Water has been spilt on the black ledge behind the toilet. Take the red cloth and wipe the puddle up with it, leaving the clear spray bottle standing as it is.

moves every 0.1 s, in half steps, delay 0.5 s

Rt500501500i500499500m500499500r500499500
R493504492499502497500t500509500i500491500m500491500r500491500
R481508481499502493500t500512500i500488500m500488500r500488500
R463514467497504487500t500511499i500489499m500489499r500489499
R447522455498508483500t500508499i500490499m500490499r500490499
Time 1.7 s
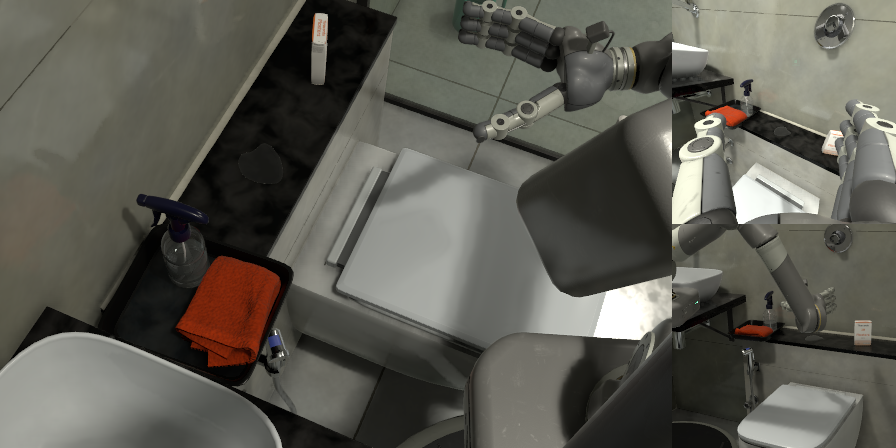C558 R553711444400507498497489599152t500408676i530590678m500590678r470590678e618624391

R435526442497510480500t500507500i500489500m500489500r500489500
R431528437496510478500t500506500i500488500m500488500r500488500
R431528437494510477500t500507500i500488500m500488500r500488500
R431528437494508477500t500507499i500488500m500488500r500488500
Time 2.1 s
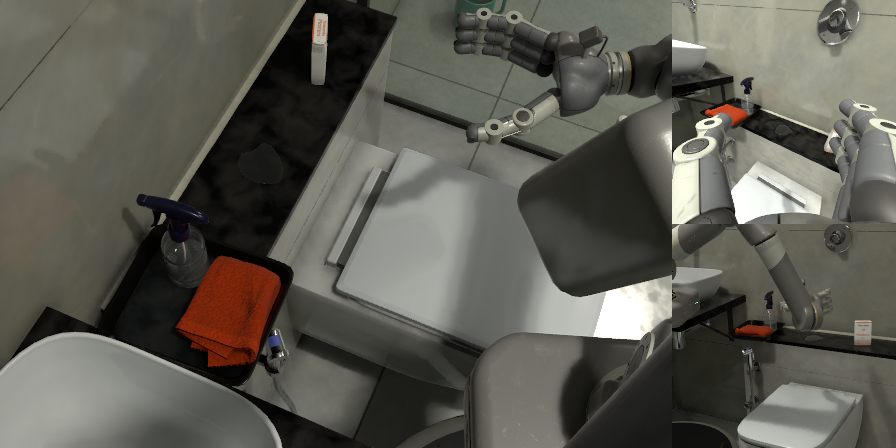C558 R550712441401511500498490599139t500417677i530580679m500580679r470580679e617622390

R429528437497508476500t500508499i500488500m500488500r500488500
R429528437497510476500t500509499i500495500m500495500r500495500
R429528437496510478500t500510500i500495500m500495500r500495500
R430528439496510478500t500510500i500496500m500496500r500496500e423468474
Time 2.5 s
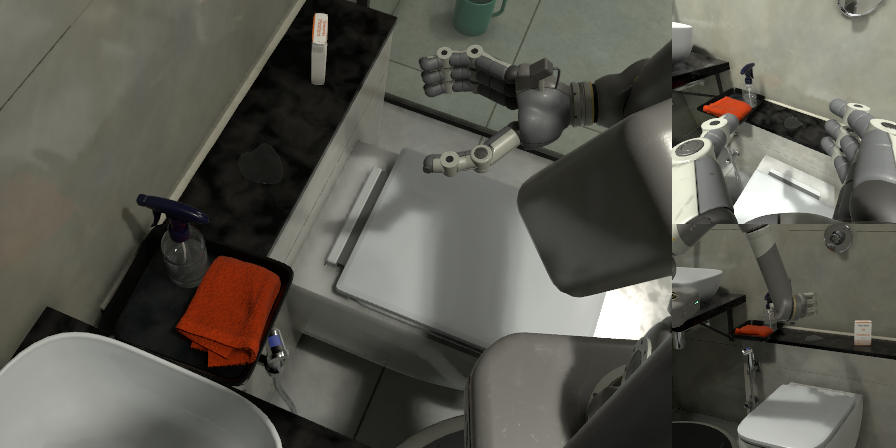C558 R535719429403525506505493600117t500425676i530566678m500566678r470566678e606612387

R428528438495510475500t500511500e419470470
R427528436495510475500t500502500e422474469
R429528437496510478500t500508500i500494500m500494500r500494500e421480466
R430528439496510478500t500504500i500499500m500499500r500499500e417484464
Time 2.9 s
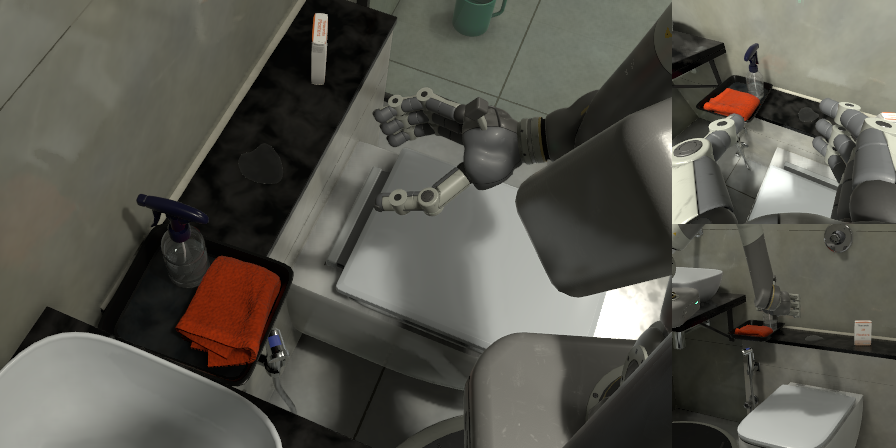C558 R518726414411543513512495599096t500436676i530555678m500555678r470555678e590601381

R428528438497510476500t500508500i500497500m500497500r500497500
R430528439497510476500t500501500i500502500m500502500r500502500
R434528441496510478500
R437524447495510479500
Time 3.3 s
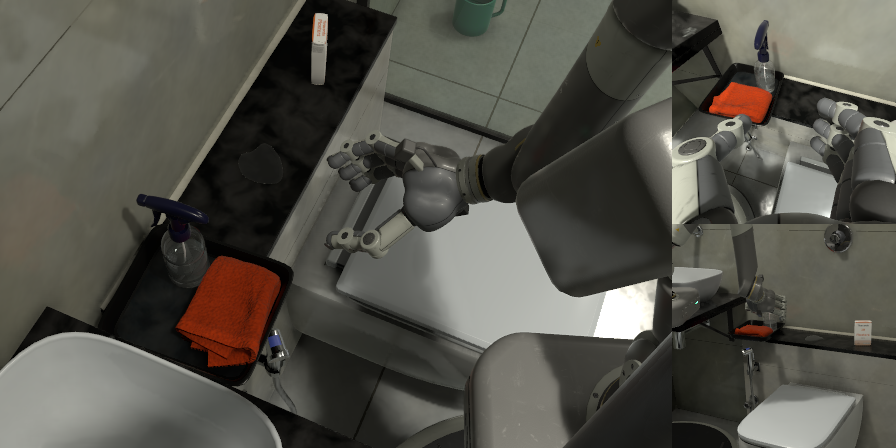C558 R504732402419557516518497598085t500443676i530551678m500551678r470551678e577597377

R451520459497508485500
R467514472499506488500
R483506485499504493500
R493500492
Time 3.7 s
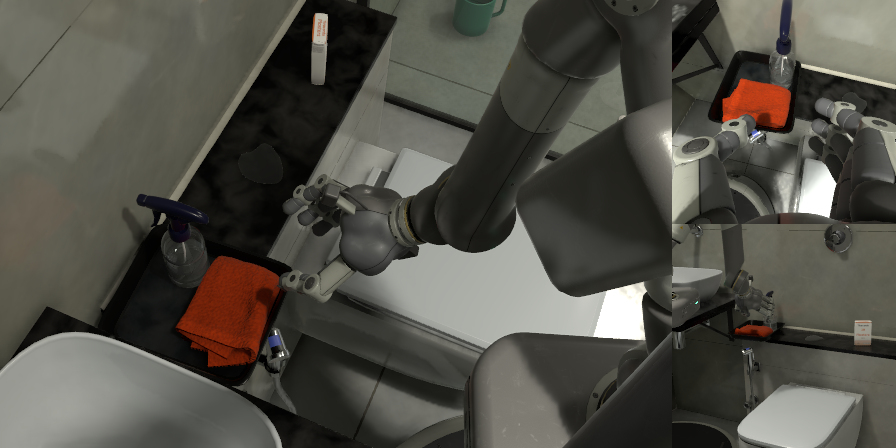C558 R489739388432570519524496597078t500448676i530549678m500549678r470549678e558594369

hold
hold
hold
R497502501500498500500t500501500i500499500m500499500r500499500e493502496
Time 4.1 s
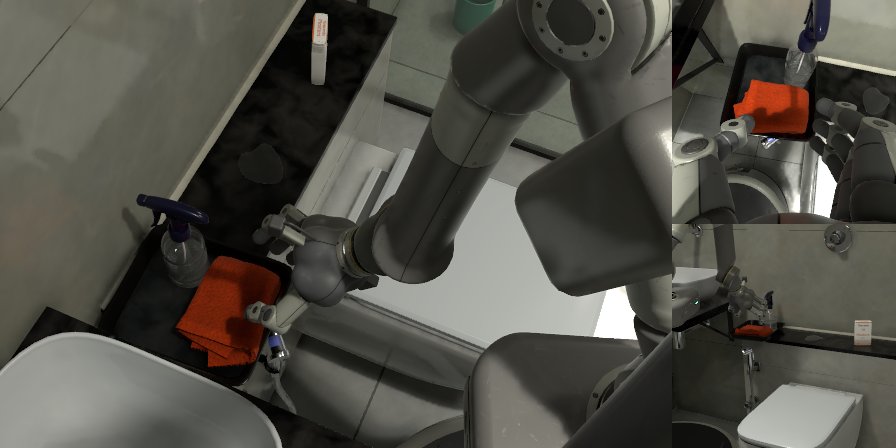C558 R479744380441578521529496596080t500447676i530550678m500550678r470550678e543594358

R487514500505492498500t500502500e470512493
R471530499511486497500t500507500i500497500m500497500r500497500e448526491
R456542498513480496500t500502500i500499500m500499500r500499500e434538493
R452550498516478495500t500507500i500496500m500496500r500496500e425546488
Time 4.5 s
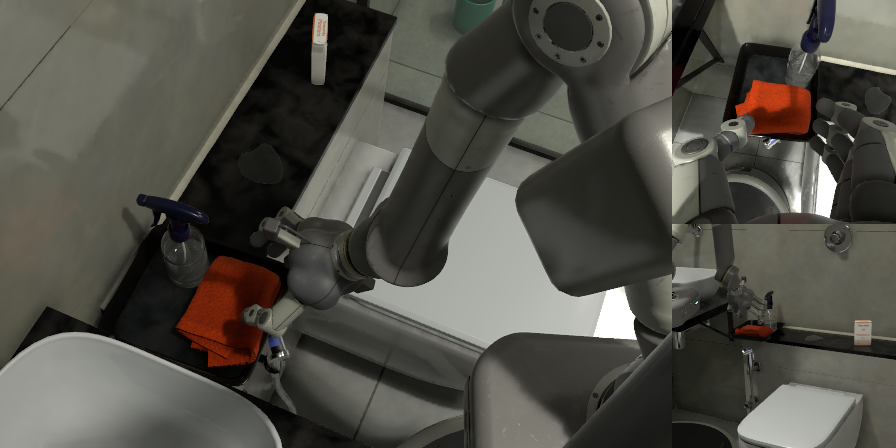C558 R479744380441578521529496596080t500447676i530550678m500550678r470550678e543594358

R458554499513482496500t500498500i500499500m500499500r500499500e424550486
R470552498511488497500e438548493
R484540501505494498500i500501500m500501500r500501500e459538501
R492530503e475528505
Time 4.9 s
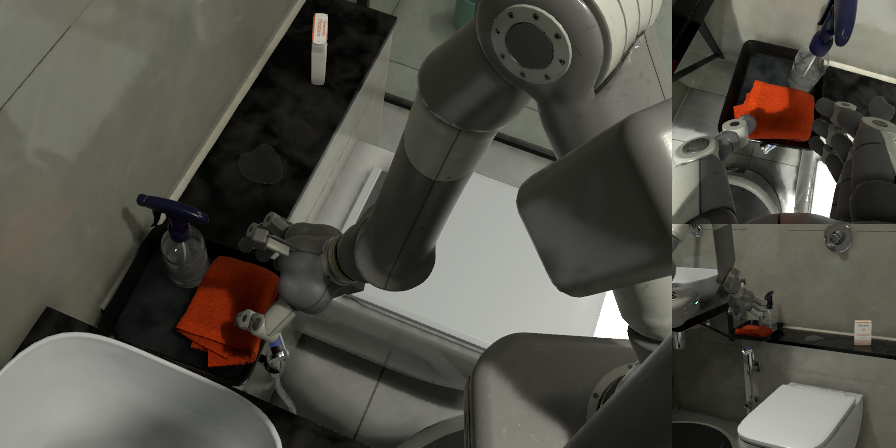C558 R475748379441578520521490597075t500451676i530549678m500549678r470549678e537596357

R496516503e489516503
Re496506500
Rt500498500r500502500
hold
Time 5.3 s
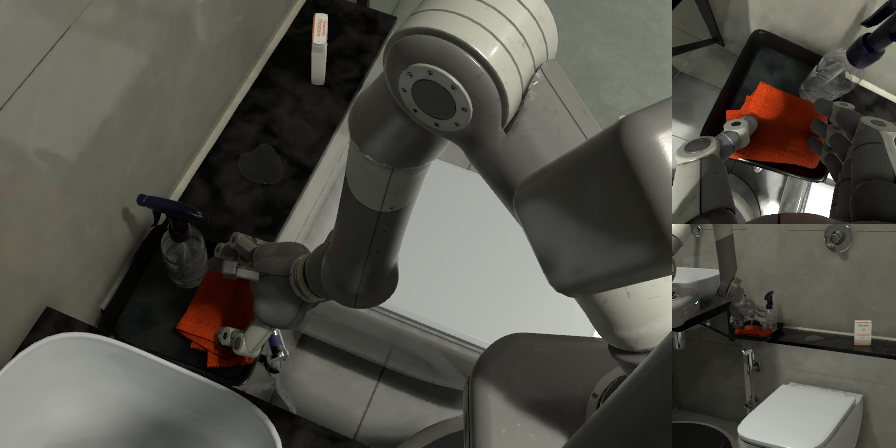C558 R466760379441578520508481598073t500451676i530548678m500548678r470547678e520609356

Rt500504500i500496500m500496500r500496500
R500504500503498499500t500505500i500495500m500495500
R500502500505496498500i500495500m500495500r500495500
R501502498503496499500t500505500i500495500m500495500r500495500
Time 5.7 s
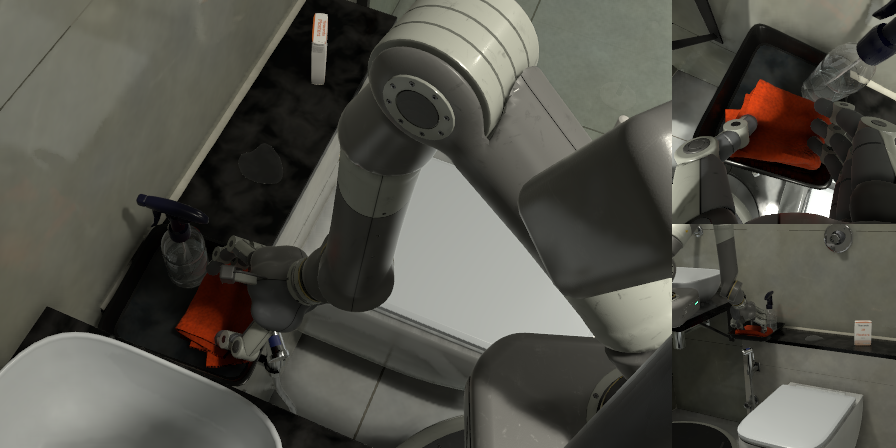C558 R466762380441578520508481598074t500451676i530548678m500548678r470547678e519610356

R501502498503496499500t500505500i500495500m500495500
R502504501503496499500i500495500m500495500r500495500
R502504501504496497500t500504500i500495500m500495500
R502504501504496497500t500504500i500495500m500495500r500495500
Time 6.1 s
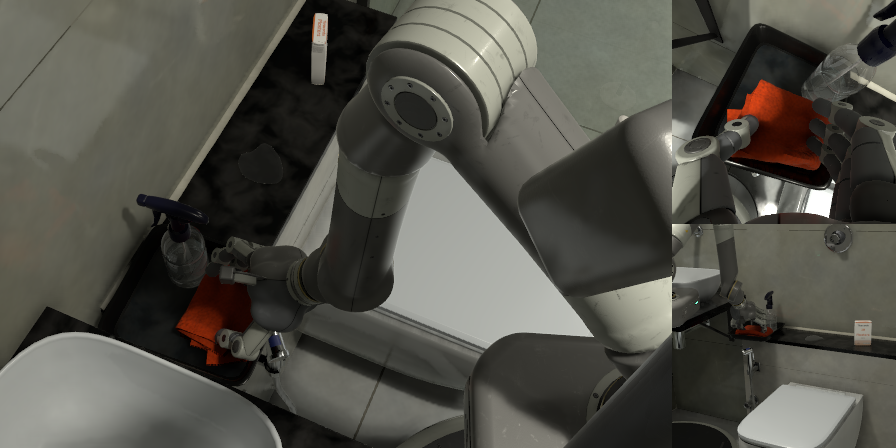C558 R466762380441578520506480598067t500454675i530544678m500544678r470545678e518610355

R501502498505496498500t500504500i500495500m500495500
R503502499504496500500t500504500i500495500m500495500r500495500
R502504501503496499500t500504500i500495500m500495500r500495500
R502504501504494497500t500504500i500495500m500495500
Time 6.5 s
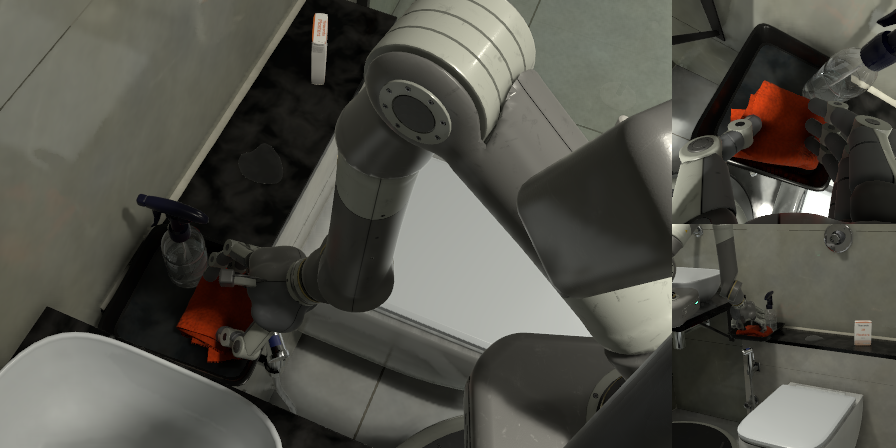C558 R466762380441578520503478597057t500458675i530539678m500539678r470542678e518610355

R501504498505494498500t500504501i500495500m500495500r500495500
R501504498505494498500t500504501i500495500m500495500r500495500
R502504501505494498500t500504501i500495500m500495500r500495500
R502504501505494498500t500505500i500495500m500495500r500495500
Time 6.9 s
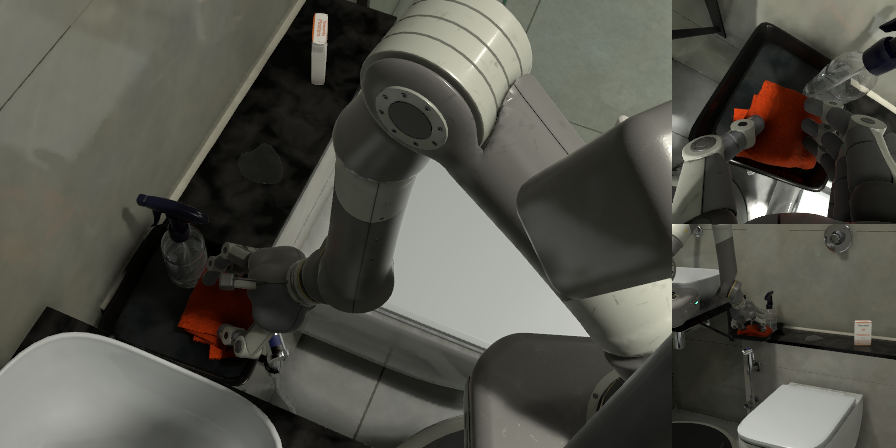C558 R466762379440578520501475597049t500461675i530534678m500534678r470539678e518610354

R502504501505494498500t500505500i500495500m500495500r500495500
R502504501505494498500t500505500i500495500m500494500r500495500
R502502501504496497500t500505500i500495500m500494500r500495500
Rt500505500i500495500m500494500r500495500
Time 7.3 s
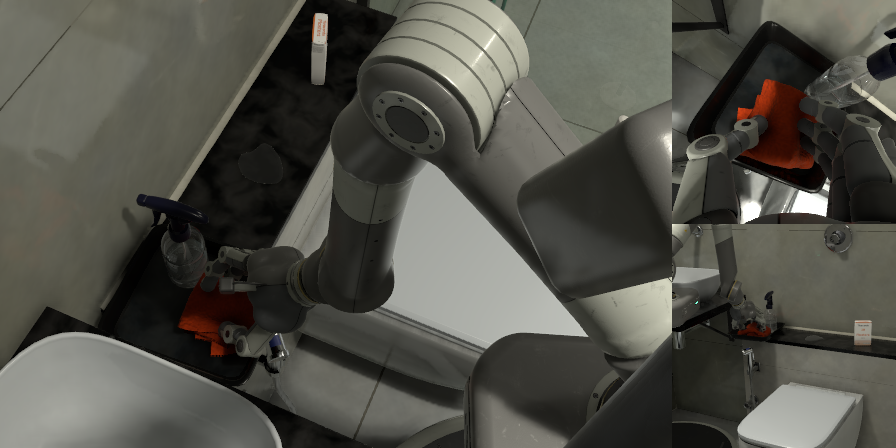C558 R465762379440578520496472596039t500466676i530528678m500528678r470536678e517610353

Rt500505500i500495500m500493499r500494500
Rt500505500i500495500m500493499r500494500
R501500498t500505500i500495500m500493499r500494500
Rt500501500i500495500m500493499r500493499
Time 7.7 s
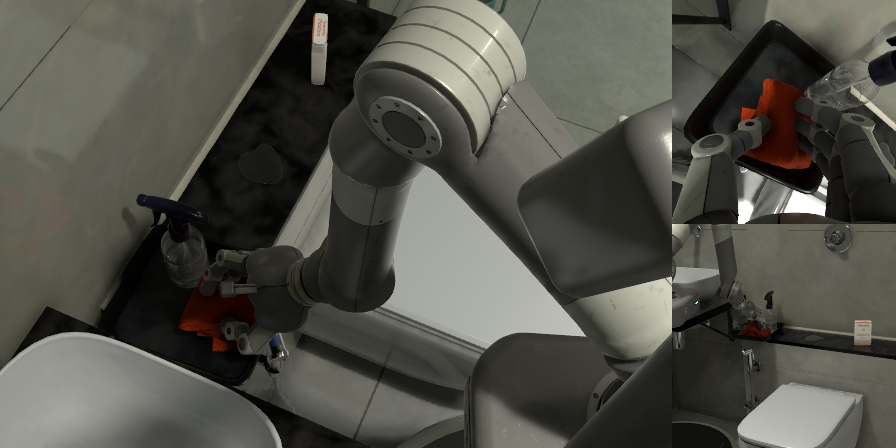C558 R466762380440578520491469595028t500471676i530521678m500523679r470532678e516610352

Ri500494500m500498499r500493499
Ri500494500r500493499
Ri500494499r500493499
Ri500494499
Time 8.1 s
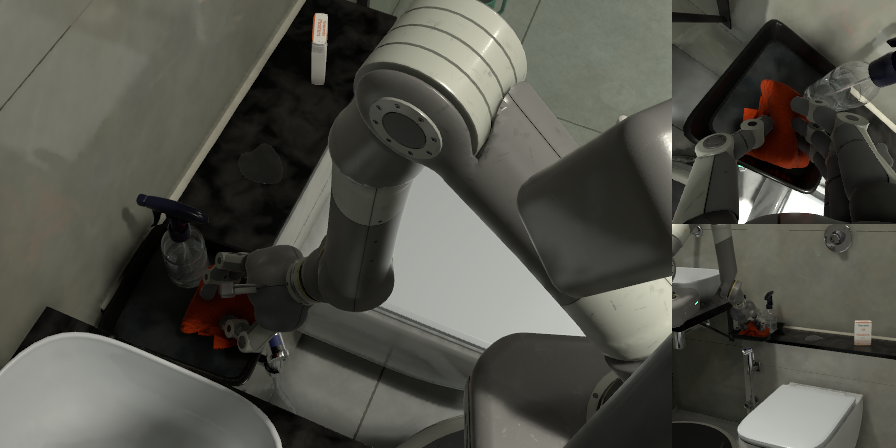C558 R466762380441578520491469594023t500473676i530516678m500520679r470529679e516610352

Ri500494499r500493499
R503498499i500495500
R504482500i500495500r500497499e517484502
R510464503t500508497i500498498m500494498r500496498e532466499
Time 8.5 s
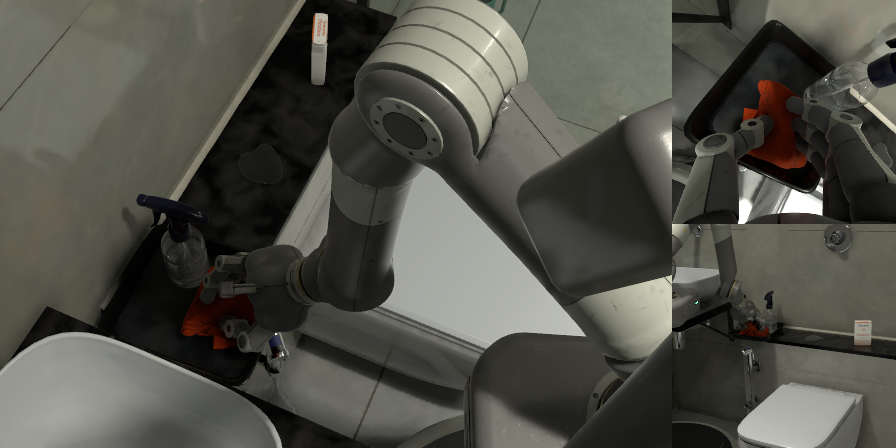C558 R466761380441578520491468594024t500473677i530511679m500520679r470524679e516610352

R516444513t500516494i500495496m500490496r500492497e547452495
R521438529502502501500t500523491i500492495m500487495r500489496e558450501
R532456557501506503500e555468519
R537478582501506503500e543488538
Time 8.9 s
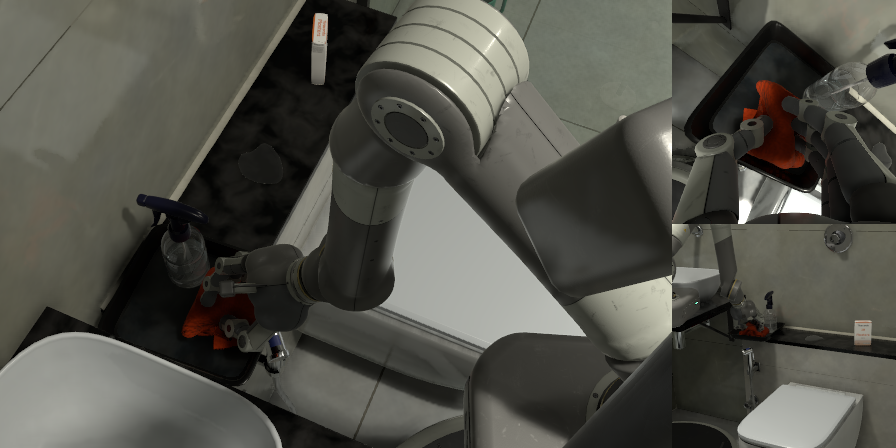C558 R466760380441578520491468594025t500472677i530505679m500520679r470521679e518608352

R535492594501506503500e535502550
R527498597501506503500e528512550
R513504597502506501500e522518549
R502508598504506502500e516524548
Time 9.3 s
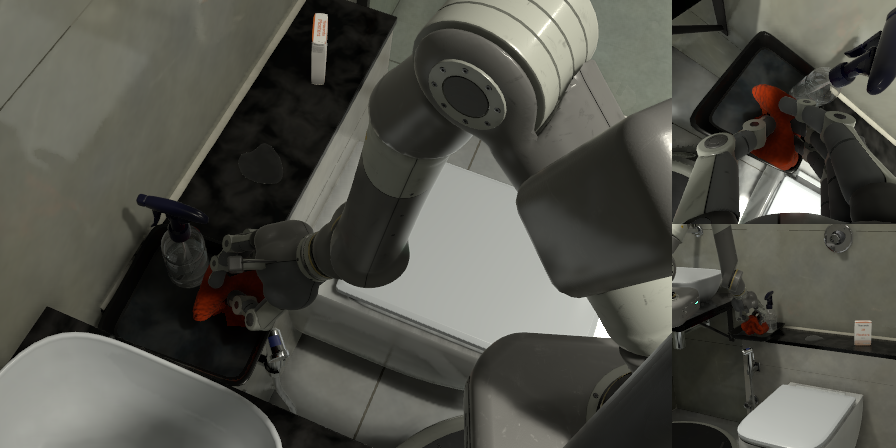C558 R471748386441577522493468594016t500478675i530500675m500518678r470518677e529599353

R494508596504506502500
R489512591502506501500
R486516585501506503500
R487524574
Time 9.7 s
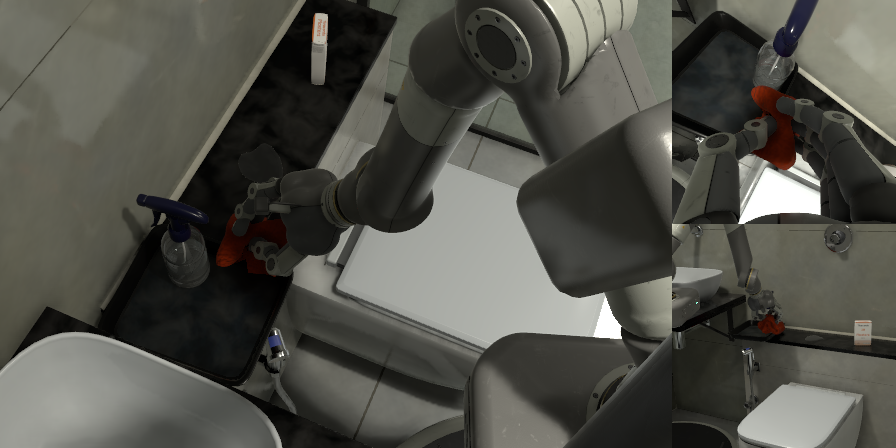C558 R476748408441576525498467594016t500479675i530499675m500518678r470518677e535602363

R490538554502502501500
R493546530502502501500e483544529
R495546511e481538519
R498536504e481530511
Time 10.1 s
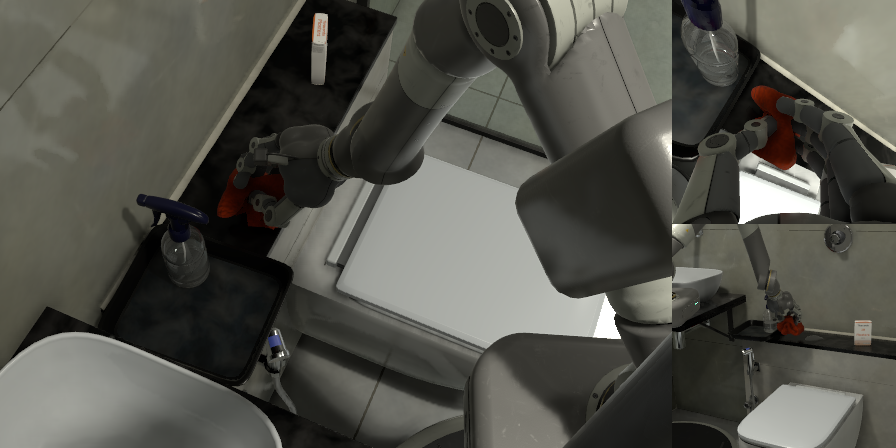C558 R475750426441575529501465594016t500479674i530499675m500518678r470518677e537607371

R497518501e487514503
Re496504500
hold
hold
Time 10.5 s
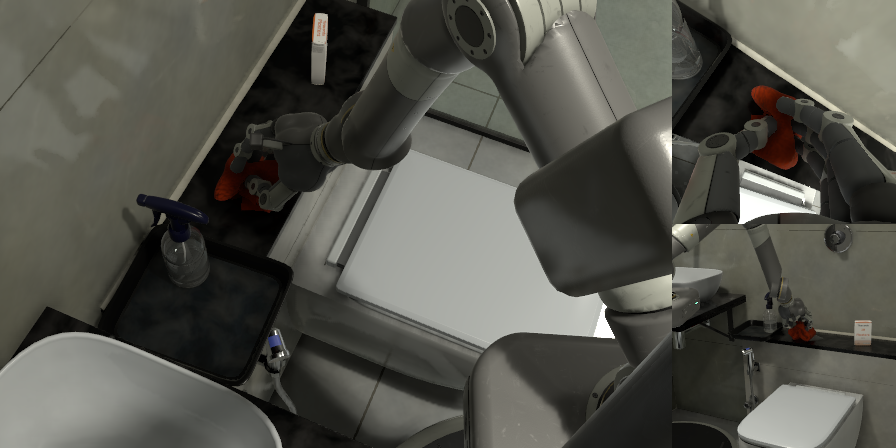C558 R472760436440575530503465594016t500479674i530499675m500518678r470518677e535618381

hold
hold
hold
hold
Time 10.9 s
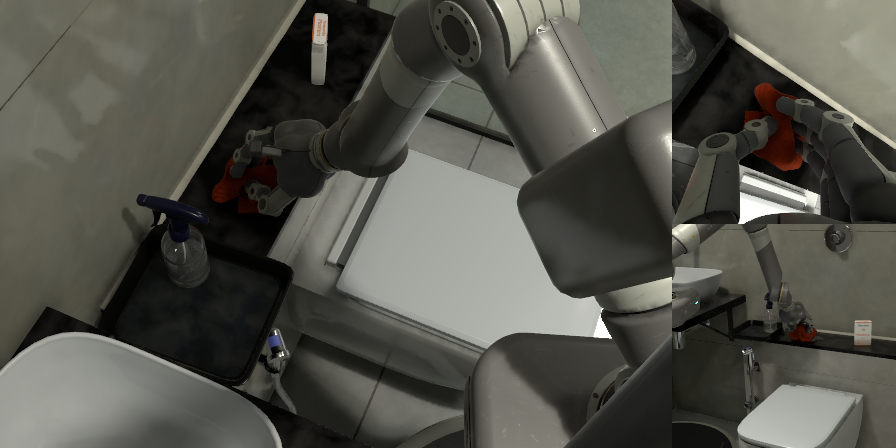C558 R472762436440574530503465593016t500479674i530499675m500519678r470517677e533620381

hold
hold
hold
R506506510
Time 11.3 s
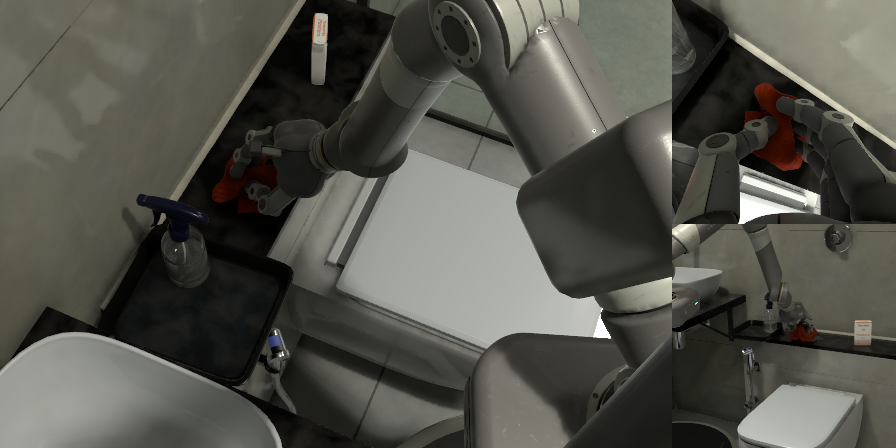C558 R472762436440574530503464593016t500479674i530499675m500519678r470517677e533620381

R512508524
R516506531
R517504533
R517506533
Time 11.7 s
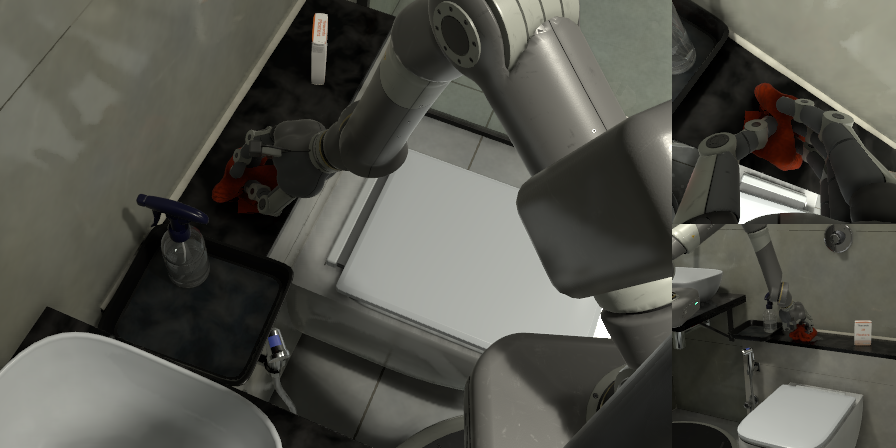C558 R472762436440574530503464593016t500479674i530499675m500519678r470517677e533620381

R517506533
R517504533
R517504533e523510521
R517506533e523510521
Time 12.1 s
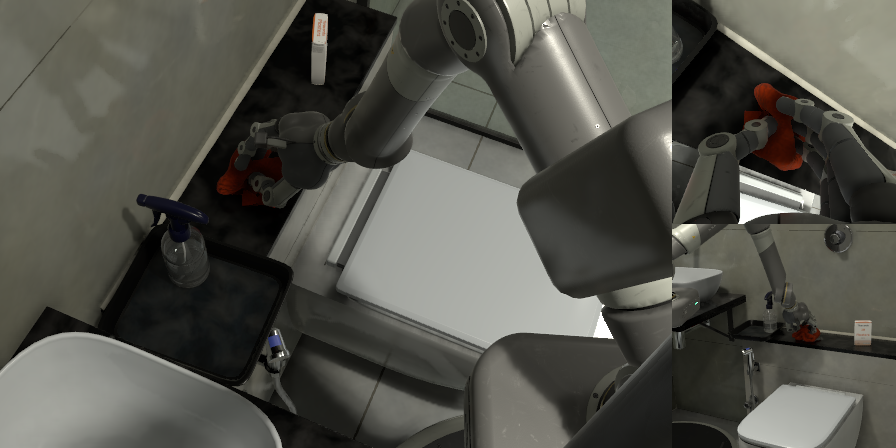C558 R474762441440574530503464593016t500479674i530499675m500519678r470517677e535621383

R517504533e522510518
R517504533e520512517
R518504534e519512516
R517506533e517512515
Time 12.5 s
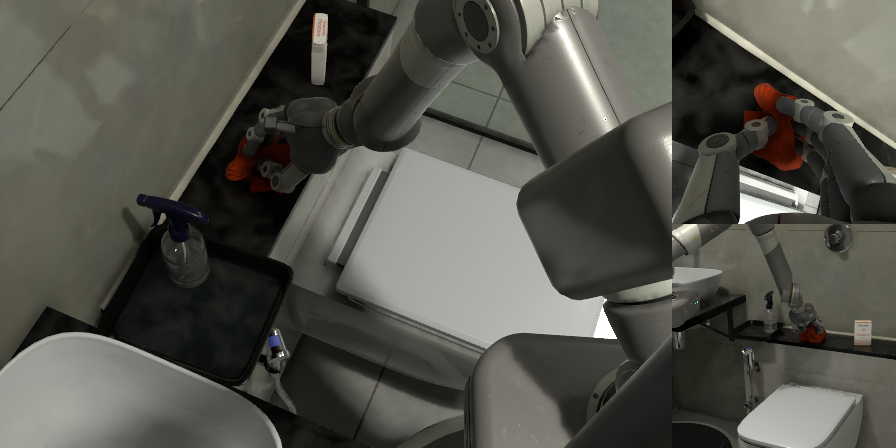C558 R477762448440574530503465593016t500479674i530499675m500519678r470517677e539623387

R516504535e517514515
R511504535e513514514
R507506535e509516514
R493506528e502516510
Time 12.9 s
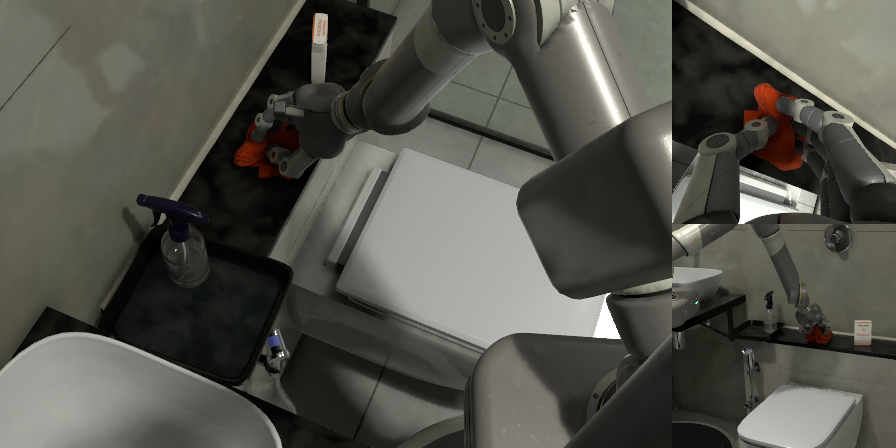C558 R480762455440574530503465593016t500479674i530499675m500519678r470517677e544625391

R479504523
R470504518
R467504512
R465504502
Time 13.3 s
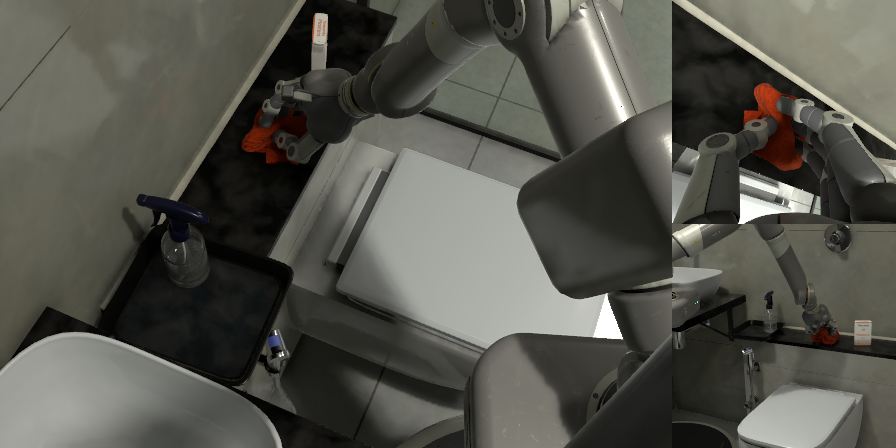C558 R483762463440574530503465594016t500479674i530499675m500518678r470517677e548628394

R463504490
R468504475
R475504462
R479504458
